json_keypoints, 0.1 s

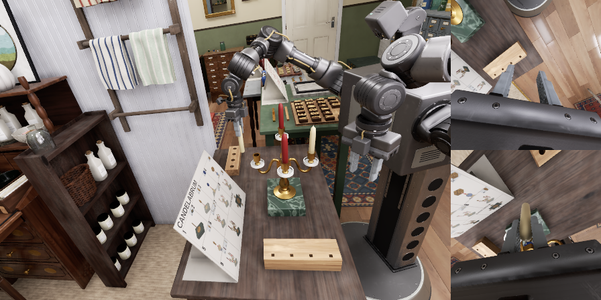R 564 -210 305, -1 0 -100, -61 -79 0, 19. L 339 259 361, -1 -3 -100, -40 92 -2, 41. Base. Camera 718 703 780, -8 -86 -51, -97 18 -15
{"right": {"points": [565.7, -210.9, 424.9, 576.1, -195.0, 304.8, 552.2, -225.8, 305.0]}, "left": {"points": [340.0, 262.4, 481.0, 327.0, 286.9, 360.3, 351.2, 231.2, 361.7]}, "base": [0.0, 0.0, 0.000]}

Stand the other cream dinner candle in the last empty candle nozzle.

{"right": {"points": [551.8, -160.4, 466.9, 556.1, -146.4, 346.9, 542.1, -172.1, 347.0]}, "left": {"points": [340.0, 262.5, 481.2, 327.1, 286.9, 360.5, 351.2, 231.2, 362.0]}}
